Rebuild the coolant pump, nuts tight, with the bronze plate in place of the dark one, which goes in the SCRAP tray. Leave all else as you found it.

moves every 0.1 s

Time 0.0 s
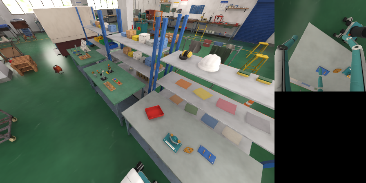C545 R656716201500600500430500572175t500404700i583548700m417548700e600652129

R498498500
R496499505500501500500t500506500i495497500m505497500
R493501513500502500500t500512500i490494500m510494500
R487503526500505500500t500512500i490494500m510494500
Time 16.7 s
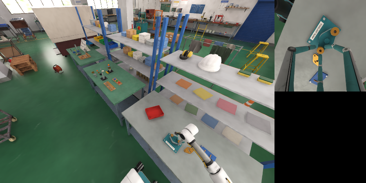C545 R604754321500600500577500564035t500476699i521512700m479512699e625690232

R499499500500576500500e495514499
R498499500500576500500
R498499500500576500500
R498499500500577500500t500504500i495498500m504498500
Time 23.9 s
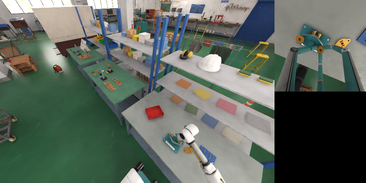C545 R604754321500600500563500423023t500483699i517510699m485509699e620700232

R499499500500487500500t500514495m516491494
R499498500500465500500
R499498500500444499500e508484499
R499498500500433499500i483488493
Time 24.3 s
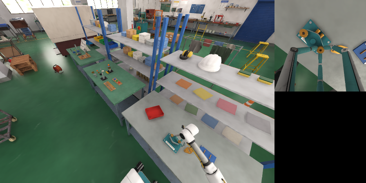C545 R604754321500600500589500454022t500483699i516510699m485508699e621698232

R498498500500429500500
R499498500500428500500
R498498500500428500500t500513496i483487493m517492493e507484498
R498498500500428500500
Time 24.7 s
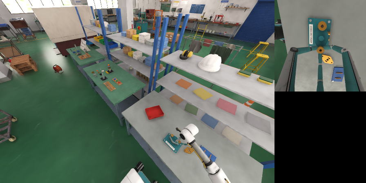C545 R604754321500600500597500525022t500483699i516510699m485508699e624693232

R498498500500428500500
R498498500500428500500
R498498500500428500500
R498498500500428500500t500514496i482487493m520491493e505485500
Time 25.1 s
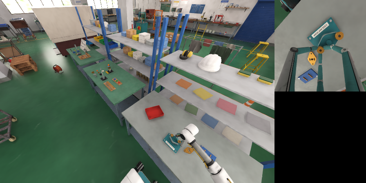C545 R604754321500600500547500588022t500483699i516510699m485509699e625688232

R498498500500428500500t500516495i480485491m523490491
R497498500500428500500t500518494i477484490m525489490
R497498500500427500500t500519493i476483489m526488489
R497498500500427500500
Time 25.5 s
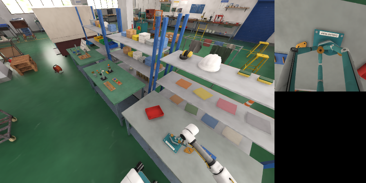C545 R604754321500600500467500594022t500484698i516510699m485509699e626684232

R497498500500427500500e503488500
R497498500499428500500
R496498500500428500500
R496498499500428500500
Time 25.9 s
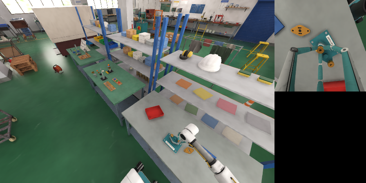C545 R604754321500600500408500538022t500483698i515509699m485509699e627680232

R497498499500428500500
R497498499500427500500e502490500
R497498499500427500500
R497498499500428500500
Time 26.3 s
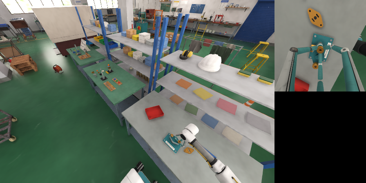C545 R604754321500600500415500448022t500483699i516509699m485509699e628677232

R497498499500428500500m526489489
R497498499500428499500e502490499
R498498499500428499500
R498498499500428500500
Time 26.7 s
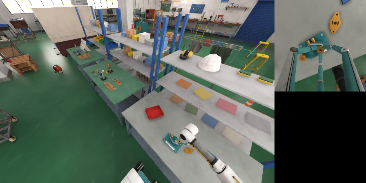C545 R604754321500600500481500402022t500483698i516508699m486509698e628674233

R498498499500442500500t500510497i487492496m513494496
R498498499500468500500t500499500i499500500m500499500
R498498499500503500500i501500500m499500500
R499499499500537500500t500499500i501500500m499501500
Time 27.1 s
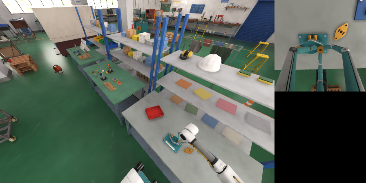C545 R604754321500600500511500401026t500481699i519509700m485510699e628673233

R499499500500560500500t500499500i501500500m499502500e500505498
R499499500500572500500t500498500i501501500m498502500
R499499500500575500500t500498500m498501500
R498499500500576500500
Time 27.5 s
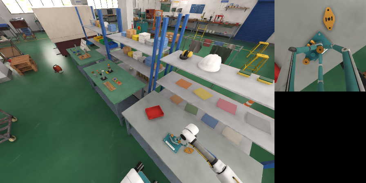C545 R604754321500600500436500423030t500478699i520510700m483511699e628675232

R498499500500576500500t500499500i501501499m498500500e499508499
R498499500499577500500t500499500i501502499m497501500
R498499500500577500500t500498500i501502500
R499499500500577500500
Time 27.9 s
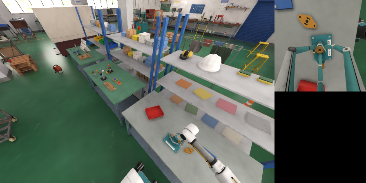C545 R604753321500600500401500490034t500477699i520512699m480512699e628678232

R499499500500577500500
R499499500499577500500e498509500
R498499500499577500500m499500501
R498499500499576500500
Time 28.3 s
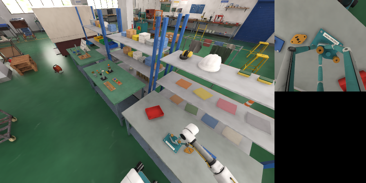C545 R604753321500600500438500578036t500476699i521512699m479512699e627681232

R498499500500576500500
R499498501500577499500e497511499
R499499500500577499500
R498499501500577500500
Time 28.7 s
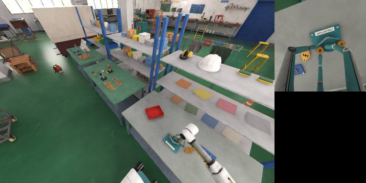C545 R604753321500600500521500598036t500476699i521512699m479512700e626685232

R498499500500577500500e497512498
R499499500500577500500
R499499500500577500500
R499499500500576500500
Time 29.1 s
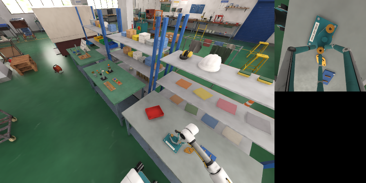C545 R604753321500600500589500545036t500476699i521512699m479512700e625690232

R498499500500576500500
R498499499500576500500e494514500
R498499500500577499500t500504501i496497500m505497500
R499499500500577499500t500509501
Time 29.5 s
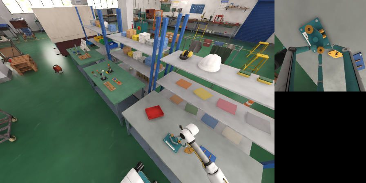C545 R604754321500600500592500460030t500478700i519511700m481511700e622695232

R498499500500564500500t500504500i496497500m505497500
R499499500500540500500t500501499i498500499m502499499
Rt500506498i491496497m508495497
Rt500513496i483491494m516491494
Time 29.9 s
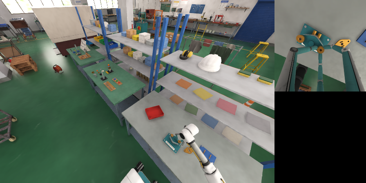C545 R604754321500600500565500424024t500483699i517509699m484509699e620700232

hold
Rt500513495i481490493m518490493
R498498500500496500500m518489493
R498498500500476500500i480490493e505491499
R499498500500452500500t500513496i479489492m519489492
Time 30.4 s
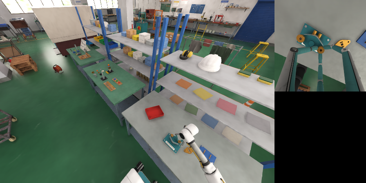C545 R604754321500600500570500428022t500484698i517510699m485509699e620699232

R499498499500434500500t500513496m520489492
R498498499500426500500t500514496i480487492m522490492
R498498500500424500500t500514495m522490491e508482498
R498498500500424500500t500515495i479486491m523490491
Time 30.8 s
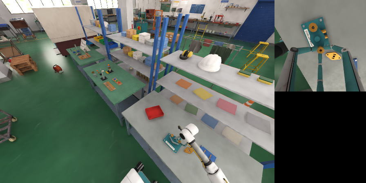C545 R604754321500600500600500499022t500484698i516510699m484508699e623694232

R498498500500424500500
R498498501500424500500
R498498501500423500500t500516495i477486491m525489490e506485499
R498498501500423500500t500517494i476484490m527488489
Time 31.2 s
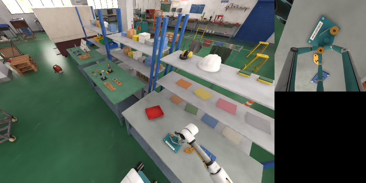C545 R604754321500600500564500576022t500484698i516509699m484508699e625689232

R498498501500423500500
R497498501500423501500t500518494
R497498501500423501500e504486499
R497498501500423500500
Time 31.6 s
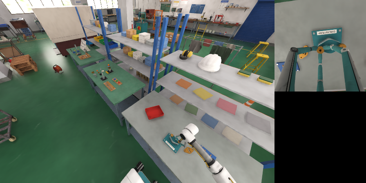C545 R604753321500600500492500600022t500484698i516509699m485509699e626684232

R497498501500423500500
R496498500500423500500
R496498500500424500500
R496498500500424500500e503489499
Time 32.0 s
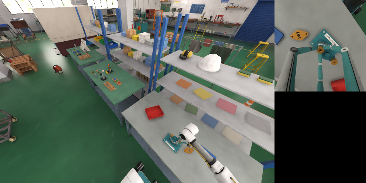C545 R604753321500600500412500548022t500483699i516508699m485509699e627680232

R496498500500423500500e503488499
R496498500500423500500
R496498499500423500500
R497498499500423500500
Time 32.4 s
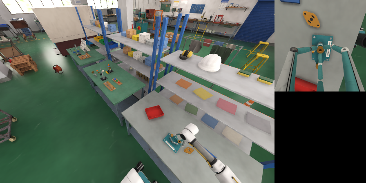C545 R603753321500600500407500463022t500483699i516508699m485508699e627677233

R497498499500423500500
R497498499500423500500e502490499
R497498499500423500500
R498498499500428500500i473488489m524487489
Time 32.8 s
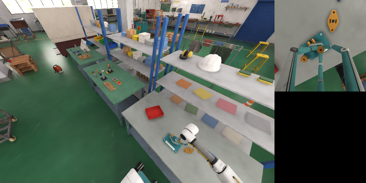C545 R603753321500600500460500408022t500483699i518507699m486509699e628674233

R498497499500448500500
hold
R498496500
hold
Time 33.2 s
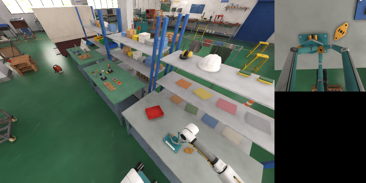C545 R603753321500600500515500401022t500484698i518508699m486509699e628672233

hold
hold
hold
R499491500t500515495i475491491m520488492
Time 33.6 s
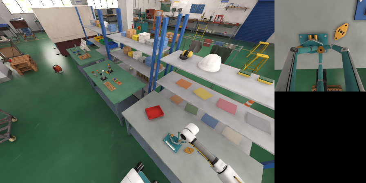C545 R603752321500600500515500401022t500484698i517508699m486509699e628672233

R499483499t500513496i478492492m518490493
R499476497500505500500t500512496i480493492m516491493
R500475492500513500500t500511497i482492493m517492494
R503483483500528500500t500510497i483492494m516493494
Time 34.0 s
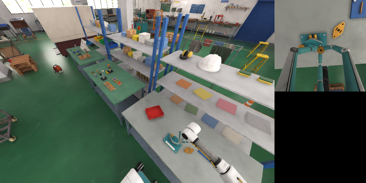C545 R604746320500600500507500400022t500484698i516510699m485509699e629670232

R507495474499541500500t500509497i484492494e508499475
R508509468499551500500i485492494m515494494e509506467
R508520465499556500500m515494495e508510465
R508533466499558500500t500508498i485492495
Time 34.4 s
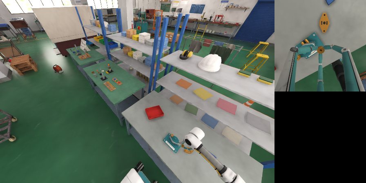C545 R607749309500600500451500413023t500484698i517510699m485510699e632671222

R507544466499559500500
R507551468500559499500i485493495
R506554469500558499500
R505551474500551499500m514493495
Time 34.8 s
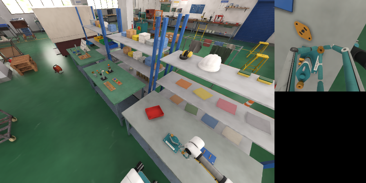C545 R609766299500600500407500462023t500484698i517510699m485510699e632680212

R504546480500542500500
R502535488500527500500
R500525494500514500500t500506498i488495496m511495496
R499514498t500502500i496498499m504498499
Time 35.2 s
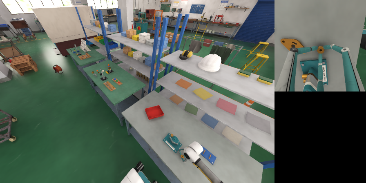C545 R610778295500600500400500492023t500484698i517510699m485510699e630688207

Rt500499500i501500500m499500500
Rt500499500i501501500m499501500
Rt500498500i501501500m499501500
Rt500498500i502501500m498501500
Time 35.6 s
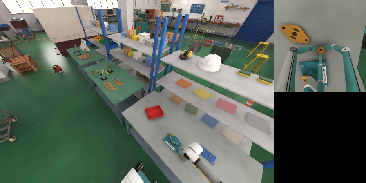C545 R610779295500600500400500492028t500481699i519511699m483511699e630689207

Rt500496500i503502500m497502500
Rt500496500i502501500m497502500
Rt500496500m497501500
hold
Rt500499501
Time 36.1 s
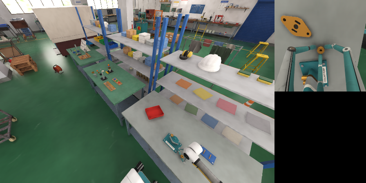C545 R610779295500600500400500492036t500475700i521512699m479513699e630689207

Rt500499501
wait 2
R499490500t500497500i502502500m498501500
R498480501500501500500
R497466505500505500500i502501500m498501500
R493456511500511500500e505480507
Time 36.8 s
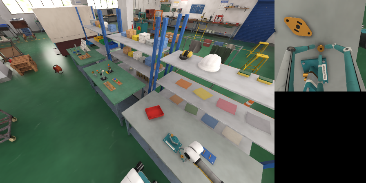C545 R610776295500600500400500493041t500472700i523514699m477513699e631687207

R489449520500524500500
R484446529500535500500
R480449537499544500500
R477453544499548500500
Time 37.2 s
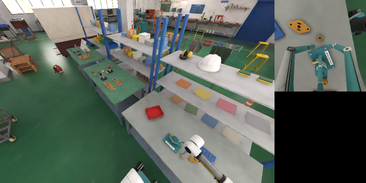C545 R607759302500600501402500521042t500472700i524514700m476514699e631681215

R473462550499549500500
R471471554500549500500
R470481557500549500500
R470488557500549500500e476500557
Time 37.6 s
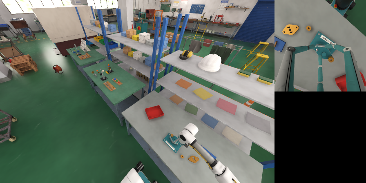C545 R598747321500600500434500575042t500472700i524514700m476514699e627679234

R473497550500546500500e476503549
R477504541501540499500e479505537
R485514526501527499500
R491521514501515499500
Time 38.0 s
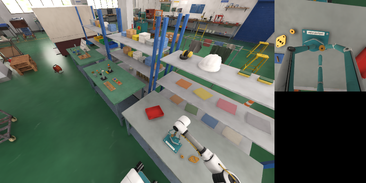C545 R591747334500600499472501596042t500472700i524514700m476514699e620680248

R497523505
R499520501t500504500i498499500m502499500
R499512500t500509500i493496500m507496500
Rt500503500i498499500m502499500
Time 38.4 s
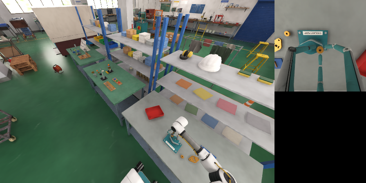C545 R590754337500600500481500598035t500477700i521512700m479512699e618684249

Rt500507498i491495498m508495498
R498500499500500500500t500503500i498499500m502499500
Rt500504500i497498500m503498500
Rt500502500i498499500m503498500
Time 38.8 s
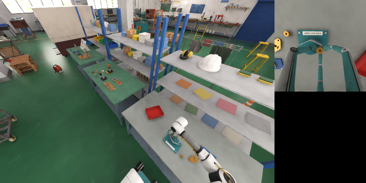C545 R590755337500600500481500598026t500481700i516509699m482511699e618684249

R499499500t500509497i488493496m513492496
Rt500513495i483490493m519489493
hold
Ri484492494m517489493
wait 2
R498499500500490500500
R498499500500479500500
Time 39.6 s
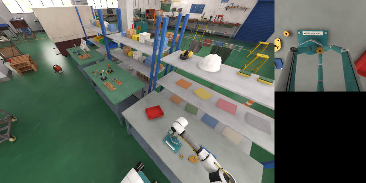C545 R590755337500600500479500598022t500483698i514508698m484510699e618684249

R499498500500465500500
R499498500500455500500
R499498501500445500500e503489500
R498498501500437500500
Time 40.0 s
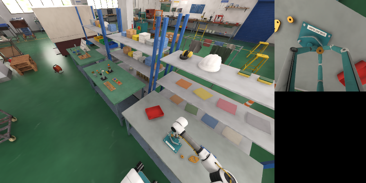C545 R590755337500600500437500577022t500482699i514508698m483509699e619682249

R498498501500433500500
R498498501500431500500t500515495i483491493m520489492
R498498501500430500500t500517494i480489492m523488490
R498498501500430500500t500519493i477488490m525486489e502489501
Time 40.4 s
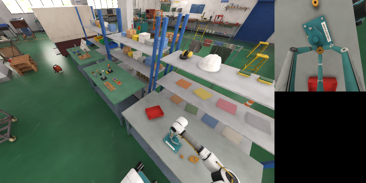C545 R590755337500600500401500510022t500482698i514508698m484509699e619679250

R498498501500430500500
R497498501500430500500
R497498501501430500500t500518494m524485489
R497498501501430500500e502491499
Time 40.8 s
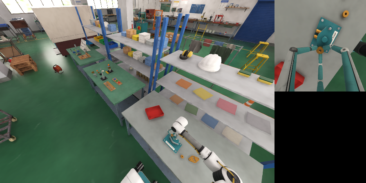C545 R590755337500600499418500443022t500483698i515508698m485510699e619676250

R497498500500430500500
R496498500500430500500
R496498500500430500500
R496498500500434500500t500513496i482492494m518488493
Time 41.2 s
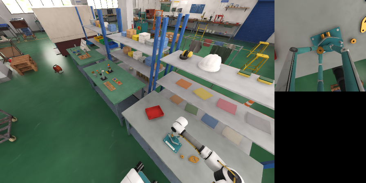C545 R590755337500600500494500400022t500483698i515508698m485510699e620673250

R496498500500456500500t500505499i494497498m506496498
R496498500500485500500t500499500i501500500m499500500
R497499500500521500500t500499500i501500500m499501500e501500498
R497499499500550500500t500498500m498501500
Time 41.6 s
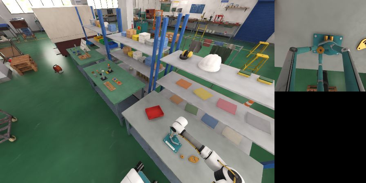C545 R590755337500600500523500403026t500481699i518509699m483510699e620673251

R498499499500567500500t500498500i500500499m498501500
R498499500500574500500t500498500i500501499m498501500
R499499500500576500500e500507498
R499499500500577500500i499501500
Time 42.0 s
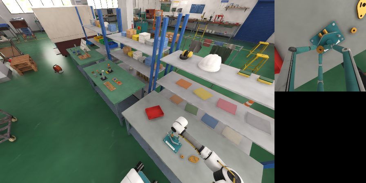C545 R590755337500600500456500410030t500479699i519510699m481511699e620675250

R499500500500577500500
R499499500500577500500i501501500
R499499500500577500500m499500500e499508499
R499499499500577500500
